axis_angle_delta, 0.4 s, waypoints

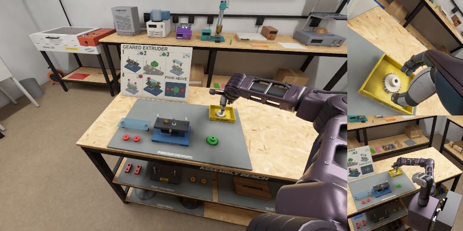R 511 -461 77, 0 0 -100, 76 -65 0, 44, tips 12 11 104, 20 67 105, 6 68 105, -9 34 54, -18 33 49. Base. Head -24 42. Camera 128 -37 492, 68 -30 -67, -40 -92 0

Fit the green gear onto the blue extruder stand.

position: -10.2 11.7 0.4; rotation: 0.00 0.03 1.00 6.4; thumb: 0.0 0.0 0.0; index: 0.0 0.0 0.0; middle: 0.0 0.0 0.0; ring: 0.0 0.0 0.1; little: 0.1 0.0 0.1
base: 0.0 0.0 0.0
head: 0.2 0.1
